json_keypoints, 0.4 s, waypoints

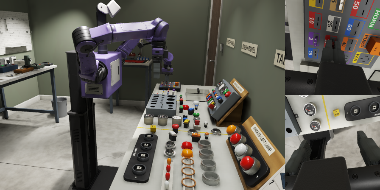R 431 -310 304, 0 0 -100, 0 -100 0, 94. L 428 540 62, 0 0 -100, 100 0 0, 4. Base. Camera 535 -1384 520, -16 94 -29, 99 17 1
{"right": {"points": [430.6, -310.2, 424.0, 430.6, -253.2, 304.0, 430.6, -367.2, 304.0]}, "left": {"points": [428.5, 539.8, 181.7, 440.1, 539.7, 61.7, 416.3, 539.7, 61.7]}, "base": [0.0, 0.0, 0.000]}

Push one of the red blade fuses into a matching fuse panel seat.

{"right": {"points": [430.7, -309.9, 423.9, 430.6, -253.0, 303.8, 430.7, -367.0, 304.0]}, "left": {"points": [428.4, 539.1, 177.8, 438.0, 539.3, 57.8, 418.0, 539.3, 57.9]}}
